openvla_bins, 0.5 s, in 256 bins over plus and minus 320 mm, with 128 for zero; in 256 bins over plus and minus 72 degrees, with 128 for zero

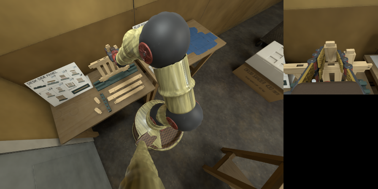R -262 -360 766, -50 -55 67, 84 -50 21, 33. Base. Camera 955, 0 -39 -92

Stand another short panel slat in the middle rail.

128 130 133 128 128 129 47 128 128 128
